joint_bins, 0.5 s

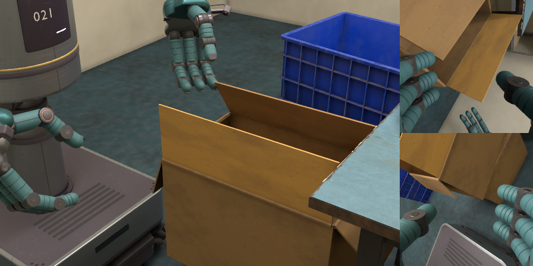R joints 62 63 10 112 62 32 -43, 488 -255 675, 40 72 -57, 36 -70 -62, 104, tips 0 -68 232, 37 64 235, 0 64 235, -37 64 235. L joints 53 59 12 136 132 45 -47, 540 167 774, 66 -49 -57, 48 -31 82, 104, tips 0 68 232, 37 -64 235, 0 -65 235, -37 -65 235. Torso joints 117. Camera 1294 -844 1294, -53 69 -49, 80 60 -1

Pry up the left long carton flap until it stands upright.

128 128 128 128 128 128 128 132 128 128 128 128 128 128 128 128 128 128 128 128 144 111 129 127 105 121 151 131 128 128 128 128 127 127 128 128 128 128 128 128 128
